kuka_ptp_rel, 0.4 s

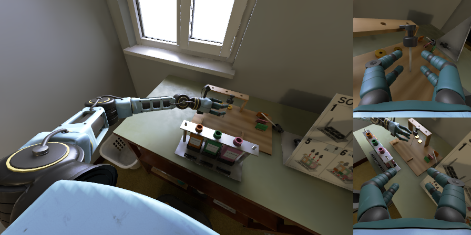R joints 7 52 37 125 -78 99 -111, 398 -304 252, 46 62 -64, 80 -59 0, 60, tips 19 -38 131, 19 38 131, -19 38 131, -19 -38 131. L joints 59 42 -76 91 -78 13 -105, 604 18 75, 53 -79 -31, -71 -61 35, 36, tips 19 25 131, 19 -27 131, -19 -27 131, -19 27 131. Torso joints 573. Base. Camera 122 33 508, 57 28 -77, 44 -90 0

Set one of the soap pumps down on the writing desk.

L: PTP_REL {A1 -0.70, A2 -2.45, A3 0.61, A4 -2.68, A5 0.54, A6 0.23, A7 -1.72}
L: GRIP(18.5)
L: SET_thumb({thumb_x 0.0, thumb_y -2.6, thumb_z -0.9})
L: SET_index({index_x 0.0, index_y 2.8, index_z -1.0})
L: SET_middle({middle_x 0.0, middle_y 2.8, middle_z -1.0})
L: SET_ring({ring_x 0.0, ring_y -2.8, ring_z -1.0})
